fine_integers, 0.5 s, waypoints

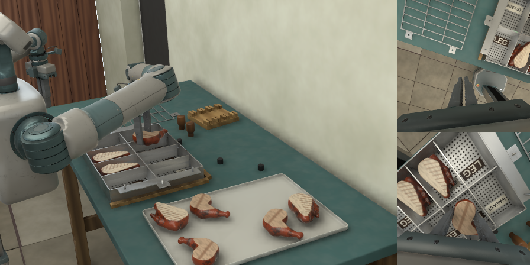R 557 220 81, 0 0 -100, 80 59 0, 59. L 291 512 198, 0 0 -100, 32 -95 0, 7. Base. Camera -249 -1512 929, 47 78 -40, 84 -54 -5
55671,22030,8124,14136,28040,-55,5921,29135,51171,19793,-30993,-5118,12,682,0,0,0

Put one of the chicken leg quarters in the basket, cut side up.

55638,21950,3335,14108,28037,-55,5111,29134,51170,19791,-30986,-5114,11,841,10,18,0
